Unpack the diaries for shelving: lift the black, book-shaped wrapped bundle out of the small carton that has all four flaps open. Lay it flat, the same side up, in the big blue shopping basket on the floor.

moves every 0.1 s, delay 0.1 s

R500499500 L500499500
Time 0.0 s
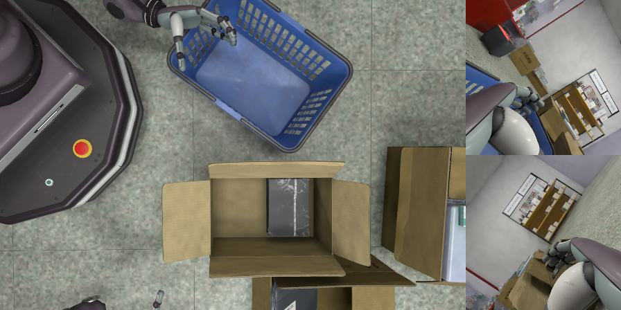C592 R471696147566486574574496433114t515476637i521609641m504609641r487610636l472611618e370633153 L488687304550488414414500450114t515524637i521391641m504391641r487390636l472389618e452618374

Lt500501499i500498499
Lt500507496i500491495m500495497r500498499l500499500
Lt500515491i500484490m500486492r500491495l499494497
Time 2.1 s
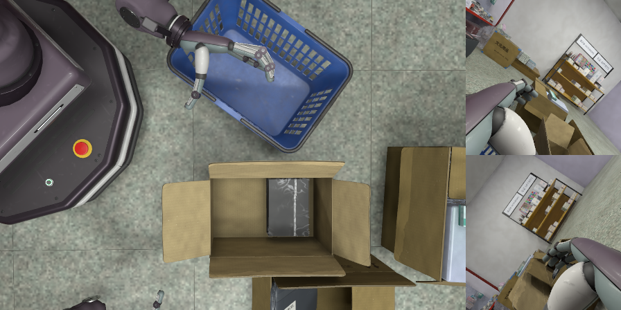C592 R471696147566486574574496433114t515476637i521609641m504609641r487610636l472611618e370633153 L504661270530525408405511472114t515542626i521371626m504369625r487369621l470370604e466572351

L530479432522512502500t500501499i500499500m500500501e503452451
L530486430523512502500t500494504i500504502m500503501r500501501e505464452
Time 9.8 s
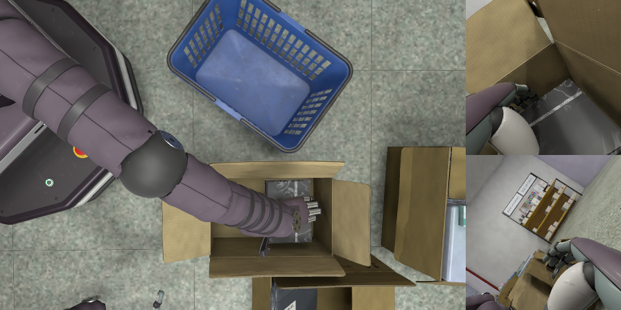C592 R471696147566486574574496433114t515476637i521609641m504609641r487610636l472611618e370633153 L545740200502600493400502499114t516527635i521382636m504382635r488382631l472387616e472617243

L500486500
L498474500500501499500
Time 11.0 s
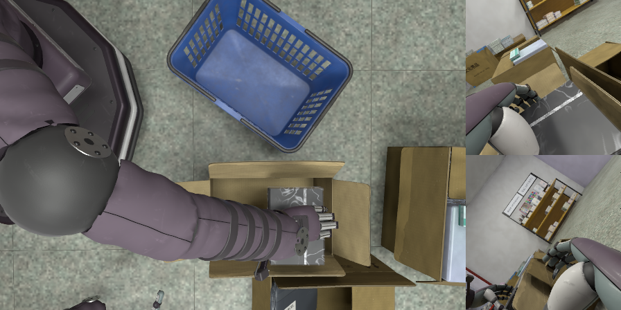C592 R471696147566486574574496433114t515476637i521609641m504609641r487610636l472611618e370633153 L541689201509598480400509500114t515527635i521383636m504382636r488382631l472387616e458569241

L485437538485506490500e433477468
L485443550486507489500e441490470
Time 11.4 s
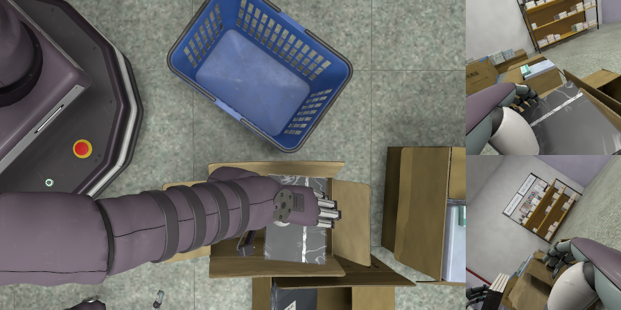C592 R471696147566486574574496433114t515476637i521609641m504609641r487610636l472611618e370633153 L536672214516592465402520506114t514527635i521383636m504382636r488382631l472387616e438563231

L489483573499509487500
L489494574502510489500
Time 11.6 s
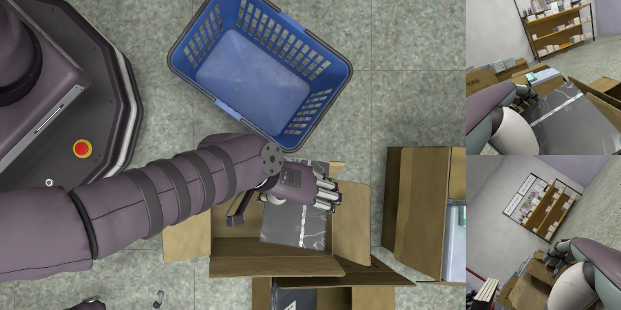C592 R471696147566486574574496433114t515476637i521609641m504609641r487610636l472611618e370633153 L534669225521590463404527511114t514527635i521383636m504382636r488382631l472387616e437565229

L489501574505510490500
L489505574507511492500
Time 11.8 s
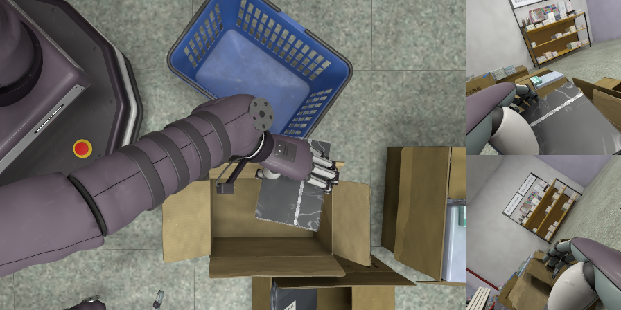C592 R471696147566486574574496433114t515476637i521609641m504609641r487610636l472611618e370633153 L533669237525590464407532517114t514527635i521383636m504382636r488382631l472387616e439569229

L489507574509511494500
L489508574511511496500t501463508i500524504m500512501r500508502
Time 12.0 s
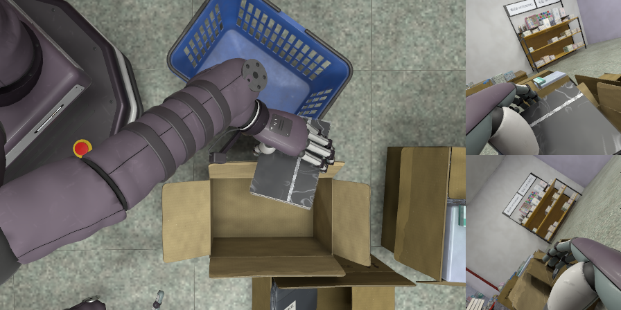C592 R471696147566486574574496433114t515476637i521609641m504609641r487610636l472611618e370633153 L531671249526591467409535524114t514528635i521383636m504382636r488382631l472387616e445573229

L490508573513511500500
L491508572515512504500e539525517
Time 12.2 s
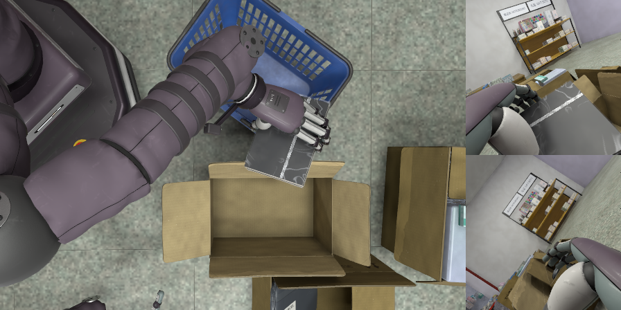C592 R471696147566486574574496433114t515476637i521609641m504609641r487610636l472611618e370633153 L530673261525592472412534532114t515528635i521383636m504383636r487382632l472387616e451576232

L492510571515512508500e540527520
L493514571515512511500
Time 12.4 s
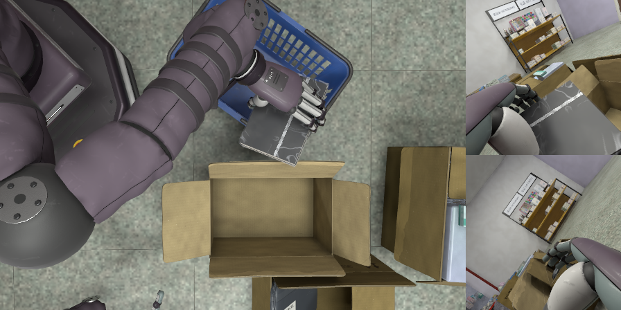C592 R471696147566486574574496433114t515476637i521609641m504609641r487610636l472611618e370633153 L528675272520595478413528540114t516527635i521383636m504382636r487382632l472387616e457580234

L493522568514511513500
L494530563512510513500
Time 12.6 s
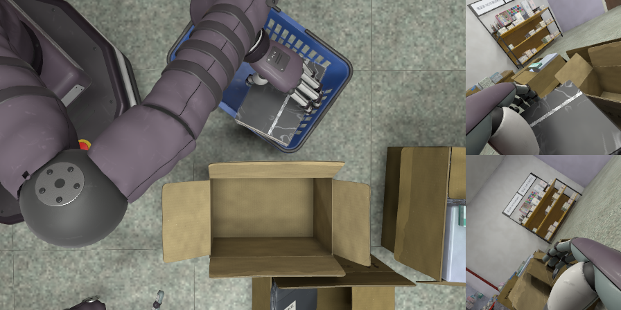C592 R471696147566486574574496433114t515476637i521609641m504609641r487610636l472611618e370633153 L527679283512598485414518548114t516527636i521382636m504382636r487382632l472387616e464585239

L495539553509509512500e538542530
L496545541506508510500t497465507m500514501r501509502
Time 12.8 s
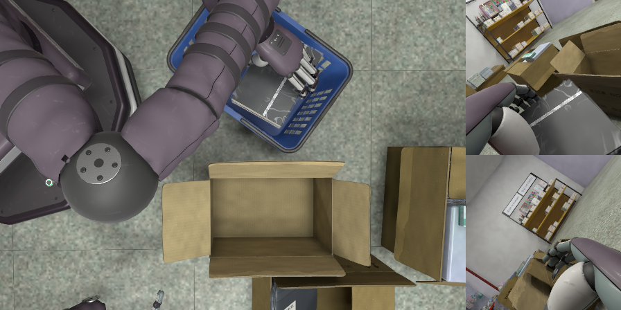C592 R471696147566486574574496433114t515476637i521609641m504609641r487610636l472611618e370633153 L526685293505599490416509553114t517526636i521382636m504381635r487382632l472387616e471591244

L497543526504506507500
L497534514502504504500
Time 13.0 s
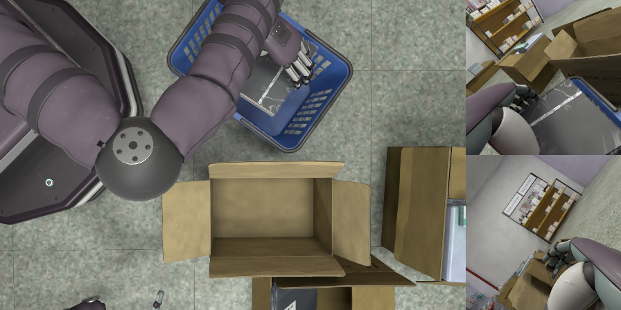C592 R471696147566486574574496433114t515476637i521609641m504609641r487610636l472611618e370633153 L525693298499600492418504557114t517526636i521382636m504381635r487382632l472387616e475598248

L499520506
L499508502
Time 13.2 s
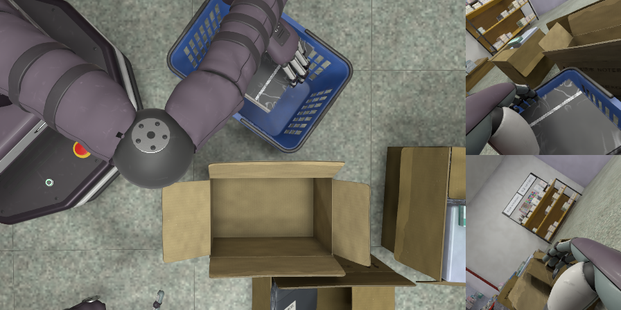C592 R471696147566486574574496433114t515476637i521609641m504609641r487610636l472611618e370633153 L525698300497600493419502558114t517526636i521382636m504381635r487382632l472387616e477601249

Lt496466507i500527505m501514502r501510503
hold
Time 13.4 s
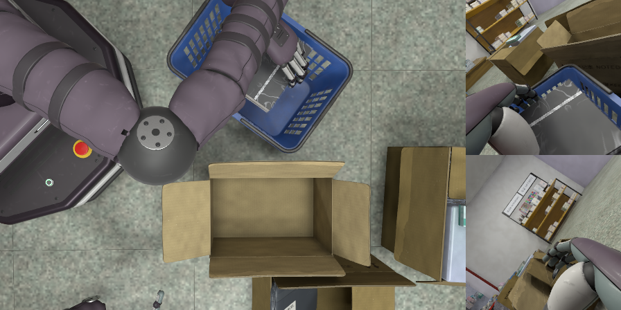C592 R471696147566486574574496433114t515476637i521609641m504609641r487610636l472611618e370633153 L525699300497600493419502558114t516526636i521382636m504381635r488381632l472387616e477602250

hold
hold
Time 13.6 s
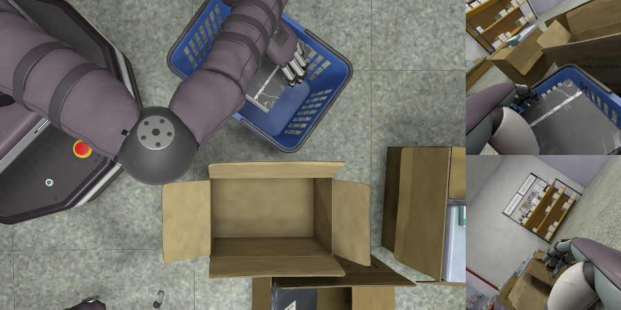C592 R471696147566486574574496433114t515476637i521609641m504609641r487610636l472611618e370633153 L525699300497600493419502558114t516527636i521382636m504381636r488382632l472387616e477602250

Lr500512503
hold
L499496499
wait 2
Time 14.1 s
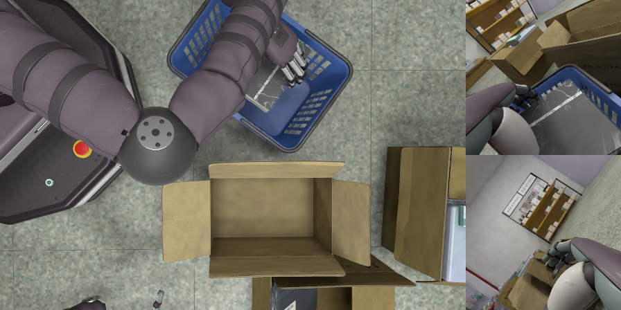C592 R471696147566486574574496433114t515476637i521609641m504609641r487610636l472611618e370633153 L524699300497600493419502558114t515527636i521382636m504382636r488382632l472387616e477602249

hold
hold
L500504501
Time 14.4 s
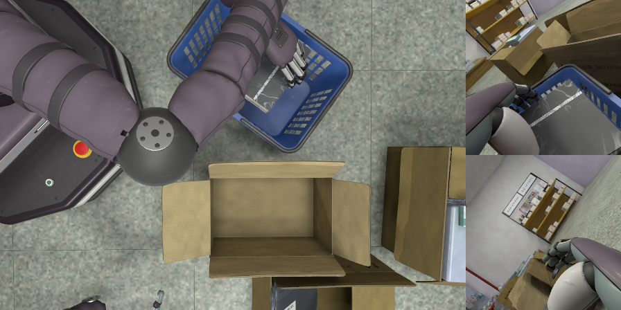C592 R471696147566486574574496433114t515476637i521609641m504609641r487610636l472611618e370633153 L524699300497600493419502558114t515527636i521382636m504382636r488382632l472387616e477602249

L500514501e503514503
L500529501e504522504
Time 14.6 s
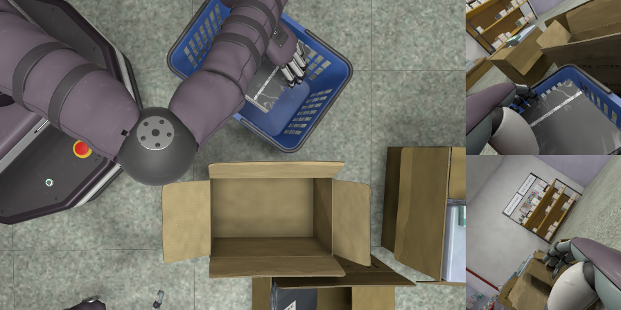C592 R471696147566486574574496433114t515476637i521609641m504609641r487610636l472611618e370633153 L524701300497600493419502558114t515527636i521382636m504382636r488382632l472387616e477603250

L499541500500500499500e504529506
L499552501e506534510
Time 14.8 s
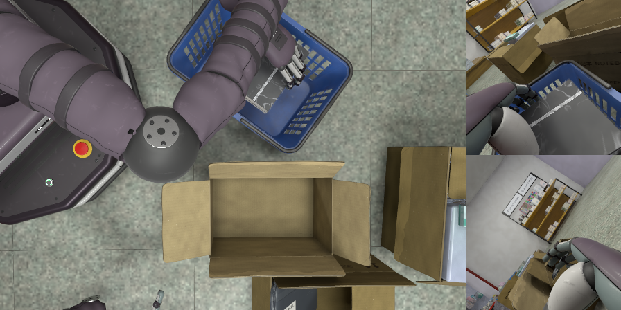C592 R471696147566486574574496433114t515476637i521609641m504609641r487610636l472611618e370633153 L524707300497600493419502558114t515527636i521382636m504382636r488382632l472387616e478608251

L499559501e505541512
L499562501t496466507r501511503
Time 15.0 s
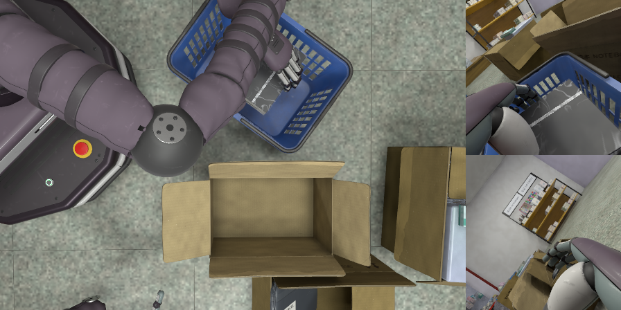C592 R471696147566486574574496433114t515476637i521609641m504609641r487610636l472611618e370633153 L524717300497600493419502558114t515527636i521382636m504382636r488382632l472387616e479614253

L499562500
L499560500
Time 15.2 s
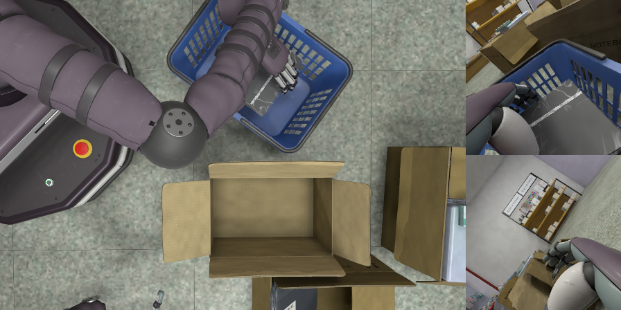C592 R471696147566486574574496433114t515476637i521609641m504609641r487610636l472611618e370633153 L524727300497600493419502559114t515527636i521382636m504381636r488382633l472387616e480621255

L499556500e500539516
L499551500e500534517
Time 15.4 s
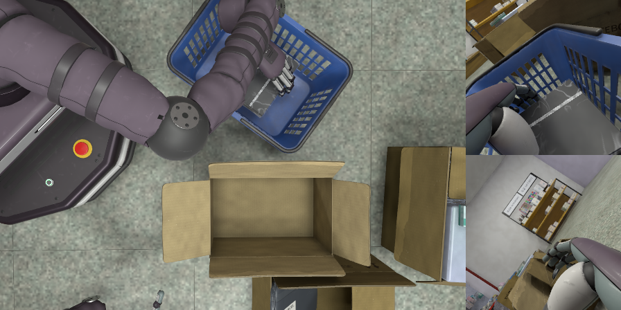C592 R471696147566486574574496433114t515476637i521609641m504609641r487610636l472611618e370633153 L524737300497600493419502559114t515527636i521382636m504381636r488381633l472387616e480627258

L499546500t498467507r501513503e504525521
L500539500e505518521
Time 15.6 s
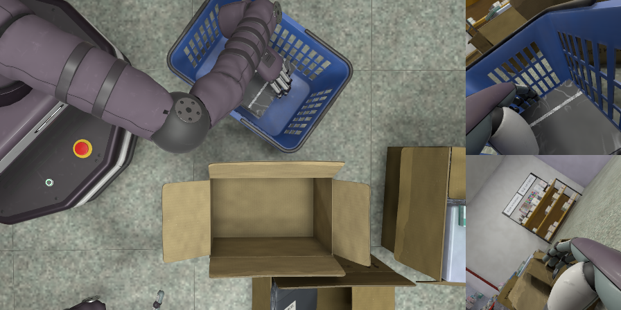C592 R471696147566486574574496433114t515476637i521609641m504609641r487610636l472611618e370633153 L524746300497600493419502558114t515527636i521382636m504381636r488382633l472387616e480632261

L500532500e507512522
L500524500e506508519
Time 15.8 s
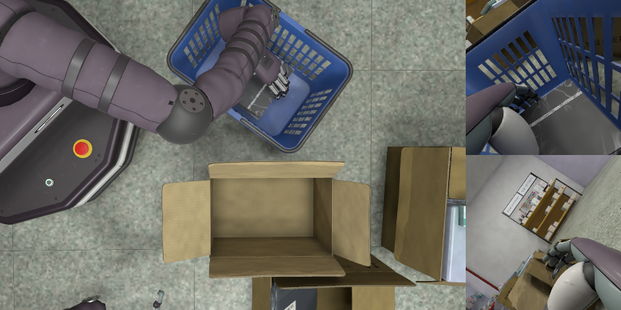C592 R471696147566486574574496433114t515476637i521609641m504609641r487610636l472611618e370633153 L524752300497600493419502558114t515527636i521382636m504381636r488382633l472387616e481634264

L500518500e505505515
L500509500e504503511
